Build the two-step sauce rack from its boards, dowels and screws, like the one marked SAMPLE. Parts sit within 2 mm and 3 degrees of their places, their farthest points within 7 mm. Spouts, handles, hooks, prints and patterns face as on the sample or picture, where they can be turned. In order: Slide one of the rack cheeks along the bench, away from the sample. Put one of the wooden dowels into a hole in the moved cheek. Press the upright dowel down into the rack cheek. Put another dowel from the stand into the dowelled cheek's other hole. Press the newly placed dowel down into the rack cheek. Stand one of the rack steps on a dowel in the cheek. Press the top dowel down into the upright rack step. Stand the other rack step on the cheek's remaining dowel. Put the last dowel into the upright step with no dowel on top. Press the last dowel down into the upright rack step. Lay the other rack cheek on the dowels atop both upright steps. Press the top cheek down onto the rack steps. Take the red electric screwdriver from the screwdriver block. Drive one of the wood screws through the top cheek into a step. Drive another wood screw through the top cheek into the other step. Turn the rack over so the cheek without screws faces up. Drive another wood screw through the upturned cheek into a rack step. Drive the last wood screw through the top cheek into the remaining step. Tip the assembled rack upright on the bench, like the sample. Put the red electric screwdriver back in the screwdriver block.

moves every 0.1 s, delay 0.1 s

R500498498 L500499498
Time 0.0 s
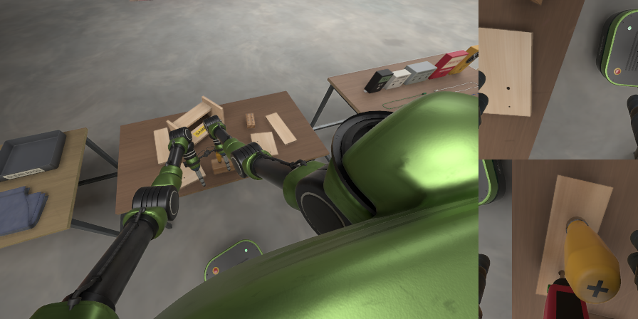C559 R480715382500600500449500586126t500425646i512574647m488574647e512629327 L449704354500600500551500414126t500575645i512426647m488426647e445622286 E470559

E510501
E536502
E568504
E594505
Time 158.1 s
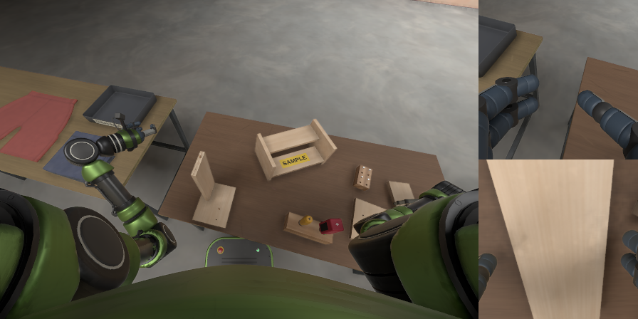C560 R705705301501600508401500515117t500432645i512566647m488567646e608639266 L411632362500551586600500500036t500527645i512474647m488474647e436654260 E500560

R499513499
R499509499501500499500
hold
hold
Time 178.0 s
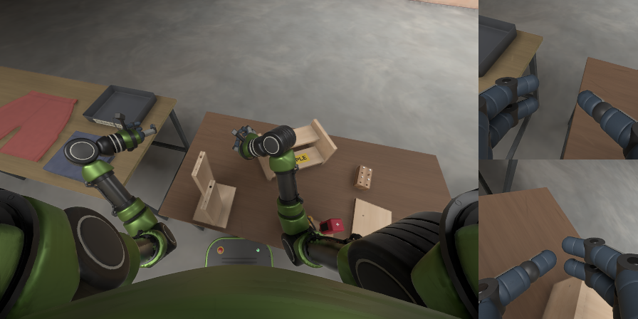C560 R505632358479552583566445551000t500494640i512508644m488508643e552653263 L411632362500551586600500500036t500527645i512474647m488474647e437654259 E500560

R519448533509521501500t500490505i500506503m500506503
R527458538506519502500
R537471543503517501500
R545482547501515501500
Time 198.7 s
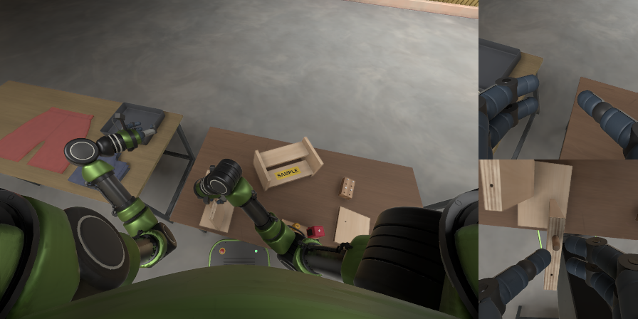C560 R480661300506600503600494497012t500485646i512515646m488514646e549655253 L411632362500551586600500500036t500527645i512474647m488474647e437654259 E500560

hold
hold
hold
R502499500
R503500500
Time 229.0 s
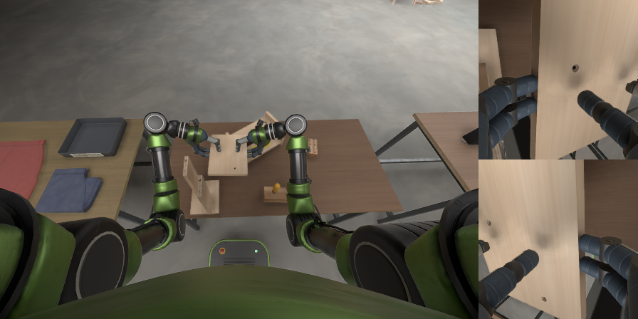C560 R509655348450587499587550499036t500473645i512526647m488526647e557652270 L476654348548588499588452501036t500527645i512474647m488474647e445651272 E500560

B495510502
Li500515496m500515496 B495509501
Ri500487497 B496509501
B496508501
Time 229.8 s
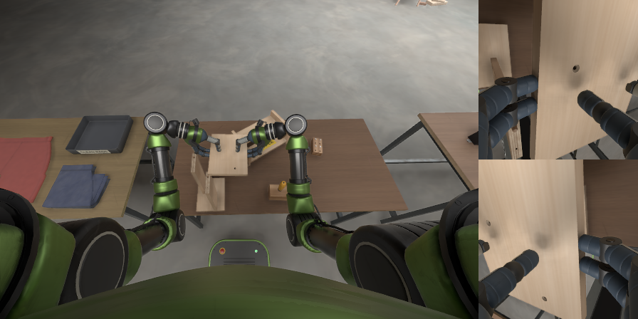C560 R509655348450587499587550499036t500473645i512526646m488526647e557652270 L476654349548588499588452501036t500527645i512474647m488474646e445651272 E500560

hold
hold
B500501500
B499502501
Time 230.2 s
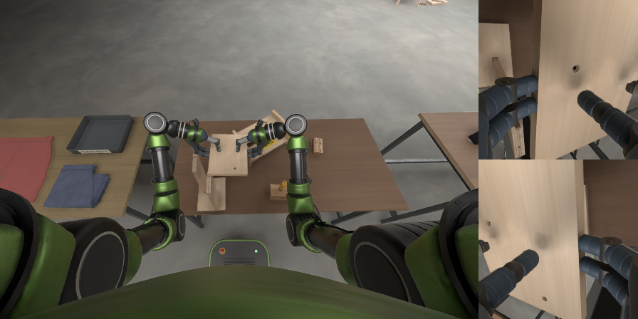C560 R508655348450587499587550499036t500473645i512526646m488526647e557652270 L475654348548588499588452501036t500527645i512474647m488474646e444651272 E500560

B498504501
Ri500487498 B497505501
B497507501
B496508501
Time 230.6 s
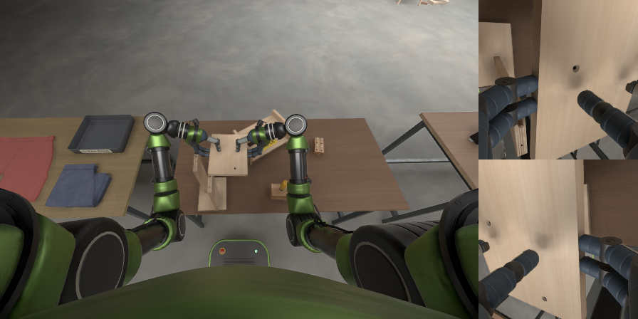C560 R508655348450587499587550499036t500473645i512526647m488526647e557652270 L475654348548588499588452501036t500527645i512474647m488474646e445651272 E500560

Ri500487497 B496509501
B495509502
B495509502
B495509502
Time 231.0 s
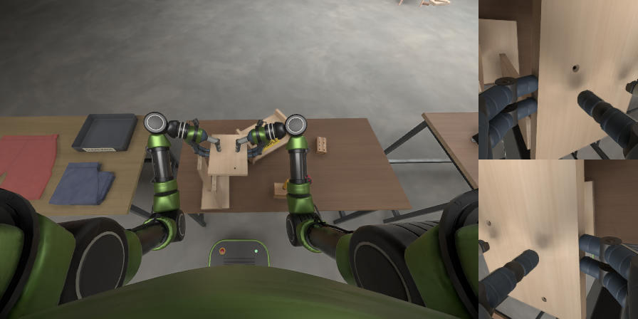C560 R509655348450587499587550499036t500473645i512526647m488526647e558652270 L475654348548588499588452501036t500527645i512474647m488474646e445651272 E500560

Lm500514497 B496509501
B496508501
B496508501
B496507502
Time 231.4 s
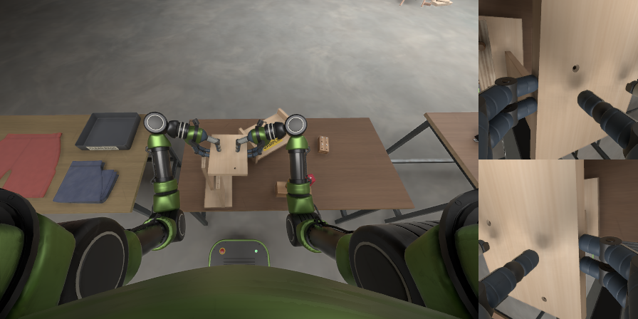C560 R508655348450587499587550499036t500473645i512526647m488526647e557652270 L475654348548588499588452501036t500527645i512474647m488474646e445651272 E500560

B497506501
B498505501
Ri500486496 B498504501
hold
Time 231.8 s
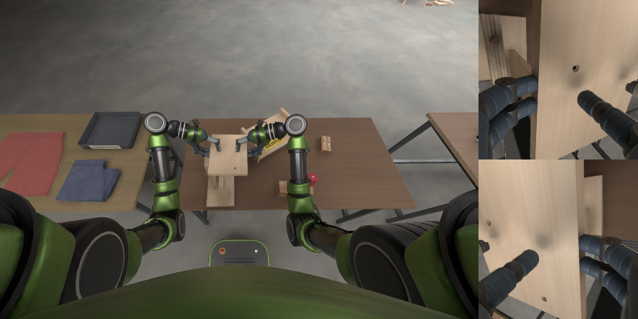C560 R509655348450587499587550499036t500473645i512526647m488526647e557652270 L476654348548588499588452501036t500527645i512474647m488474646e445651272 E500560

hold
B499502500
B498505501
Ri500487497 B496508501
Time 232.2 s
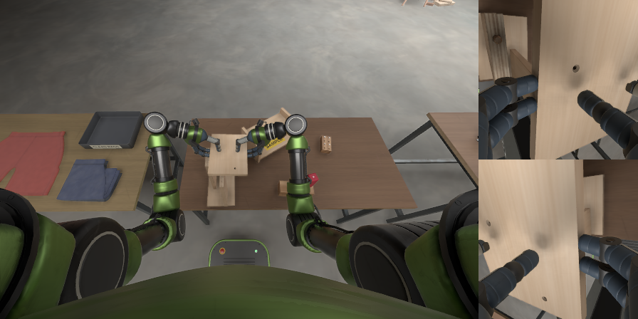C560 R508655348450586499586550499036t500473645i512526646m488526646e556652270 L475654348548588499588452501036t500527645i512474647m488474647e443651271 E500560

B495510502
B494512502
B493514502
Li500514496 B493515502
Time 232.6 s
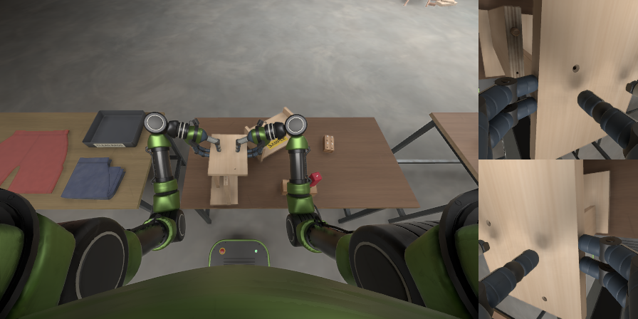C560 R509655348450587499587550499036t500473645i512526646m488526647e558652270 L475654348548588499588452501036t500527645i512474647m488474647e445651272 E500560

B493515503
B493514503
B493512502
B494511502
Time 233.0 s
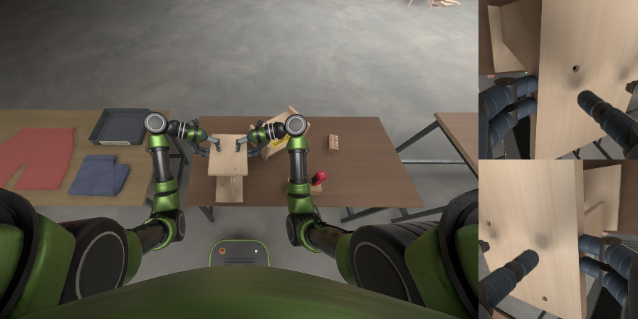C560 R509655348450587499587550499036t500473645i512526646m488526647e558652270 L476654348548588499588452501036t500527645i512474646m488474647e445651272 E500560

B496509502
B497507501
hold
hold
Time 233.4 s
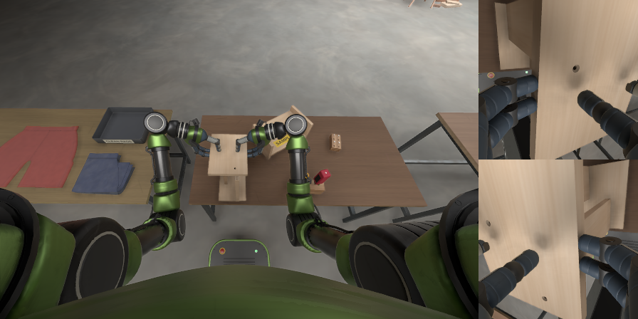C560 R509655348450587499587550499036t500473645i512526646m488526647e558652270 L476654349548588499588452501036t500527645i512474646m488474647e445651272 E500560

L507499499500500499500
hold
hold
hold
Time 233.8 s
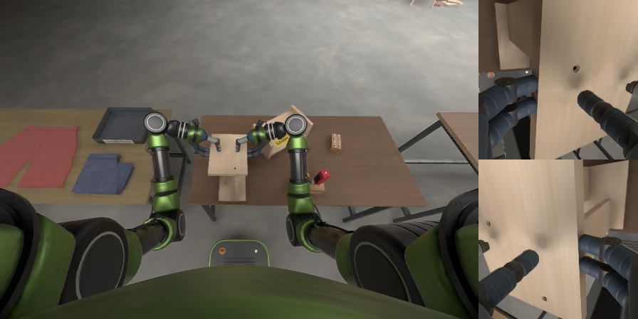C560 R508655348450587499587550499036t500473645i512526646m488526647e557652270 L475654348547588499588453501036t500527645i512474646m488474647e444651272 E500560

hold
hold
L506500498
hold
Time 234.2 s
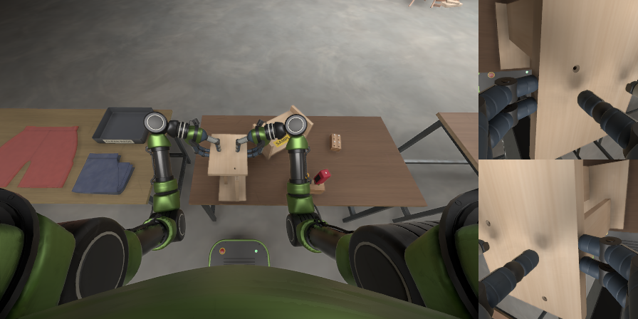C560 R509655348450587499587550499036t500473645i512526646m488526647e557652270 L475654348548588499588452501036t500527645i512474646m488474647e444651272 E500560

hold
hold
R497504498500499501500 L508505497500500497500
R499509497501498500500i500488497 L509511496500499497500
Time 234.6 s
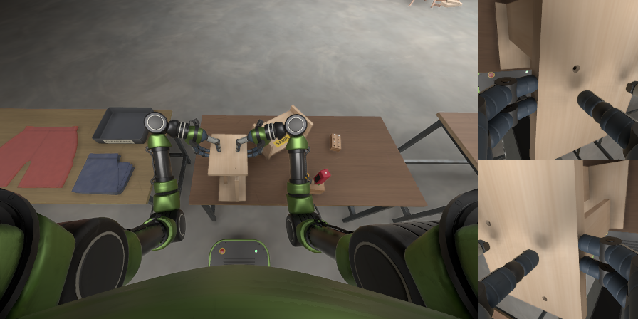C560 R509655348450587499587550499036t500473645i512526646m488526647e557652270 L476655348548588499588452501036t500527645i512474646m488474647e444651271 E500560

R499513497 L509516495
R498515497 L509517496
R497514498 L507515497501500498500
R496512498 L506512498
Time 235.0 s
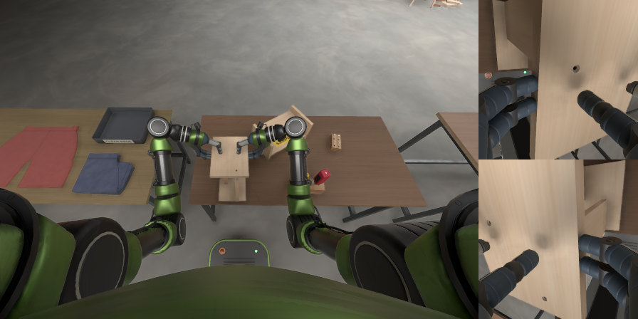C560 R510660348451587499587549500036t500473645i512526646m488526647e557652269 L477660348549587499587451502036t500527645i512474646m488474647e445652268 E500560

L506508498
hold
hold
Ri500487498 Li500514497
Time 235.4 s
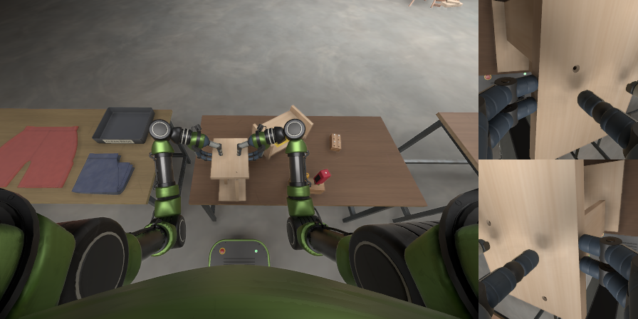C560 R510662348451587499587549500036t500473645i512526646m488526647e557653268 L477662348549587500587451502036t500527645i512474646m488474647e445653267 E500560

hold
hold
Ri500487497
hold
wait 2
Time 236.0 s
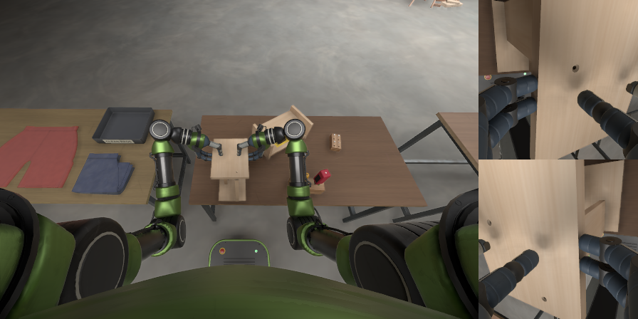C560 R510662348451587499587549500036t500473645i512526647m488526647e557653268 L477662348549587500587451502036t500527645i512474647m488474647e445653267 E500560

R495500498
L505500498
R494500498501500501500 L505500498501500498500
R494500498 L505501498
R494500498 L505501499
R494501498501500502500i500487496 L505501499501501499500m500515496
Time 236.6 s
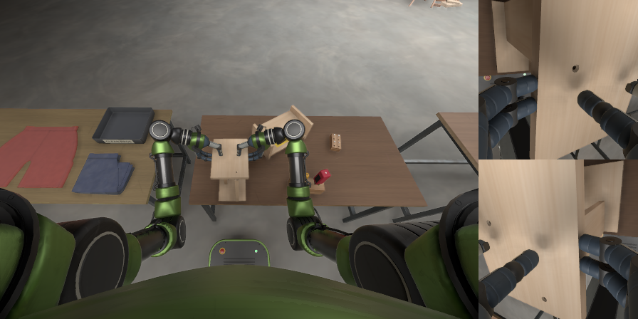C560 R510662348452588500588548500036t500473645i512526647m488526647e557653267 L477662348549587500587451502036t500527645i512474647m488474647e445653267 E500560

R495501499 L505502499i500515496
R495502499 L505502498
R495503499i500487497 L505503498501500498500
R495504498 L505504498
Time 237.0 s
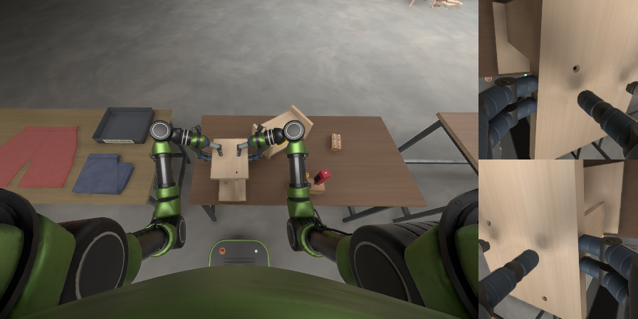C560 R510663348451587500587549500036t500473645i512526646m488526646e557653267 L477663348549587501587451501036t500527645i512474646m488474646e445653267 E500560

R495504498 L505504498
R495503498 L505504498
R495502498 L505503498
R495502499
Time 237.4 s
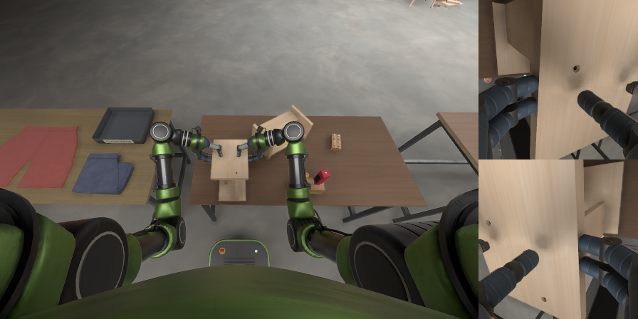C560 R510664348451587500587549501036t500473645i512526646m488526646e557653266 L476664348549587501587451501035t500527645i512475646m488475646e445653266 E500560

Lm500514497
Li500513497
L506501499
Ri500488498
Rm500486497
Li500512498m500513498
hold
Rm500487497 L505501498
R496500498i500489498 L504501498m500513498
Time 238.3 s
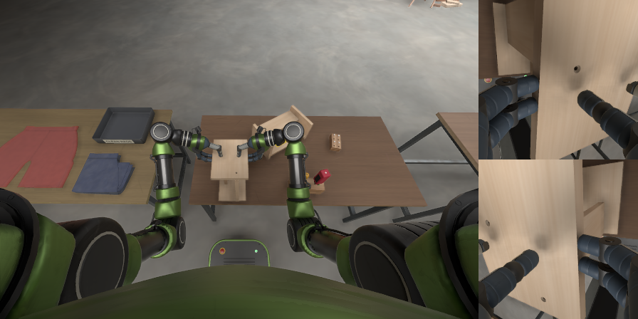C560 R510664348451587500587549500035t500473645i512525646m488525646e557653267 L476664348549587501587451501035t500527645i512475646m488475646e445653266 E500560

R498500498 L502501498
R501500498m500487498 L500500498m500512498
R502498499 L498498498i500511498
R504496499i500491499m500489498 L497496498i500509498m500510498
